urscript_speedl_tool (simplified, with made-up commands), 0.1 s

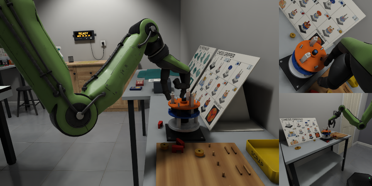R 107 188 613, 1 100 -5, 94 1 33, 18, tips 15 24 124, 15 70 125, 7 43 74, -10 41 65. Base. Camera 352, -1 27 96, 100 5 0

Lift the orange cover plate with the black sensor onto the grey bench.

speedl(in_tool([0.099, 0.153, -0.063, 0.00, 0.13, -0.12]), a=5)
rq_move(206)
set_thumb([0.000, 0.000, 0.000])
set_index([0.000, 0.000, 0.000])
set_middle([0.000, 0.000, 0.000])
set_ring([0.000, 0.000, 0.000])
set_base([0.000, 0.000, 0.00])
